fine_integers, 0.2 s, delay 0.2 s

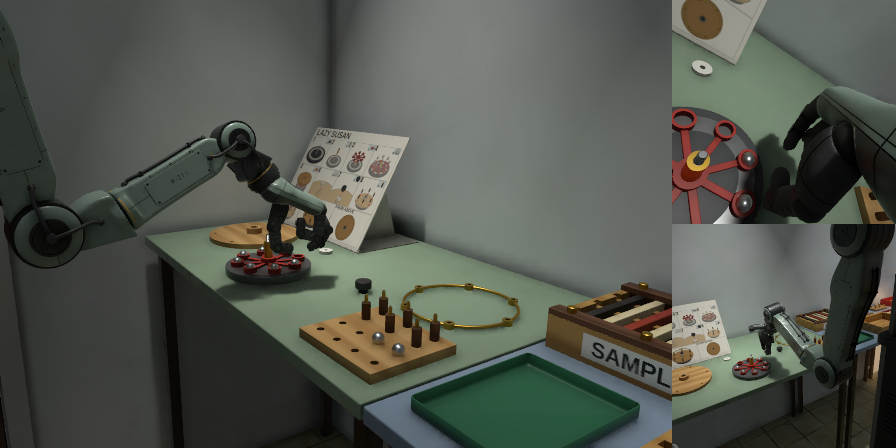R 600 -45 58, 3 -2 -100, 93 -35 4, 15, tips 22 31 129, 24 78 131, 8 54 78, -13 51 69. Base. Camera -20 -947 380, 60 77 -23, 79 -62 1
60045,-4528,5836,25552,17648,177,1531,2238,3116,12871,2378,7756,13053,812,5359,7815,-1334,5078,6930,0,0,0

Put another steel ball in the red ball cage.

57490,-13623,6567,25040,17490,-969,2341,2228,2601,12903,2273,8558,13051,812,5217,8810,-1332,4852,7838,1,1,3
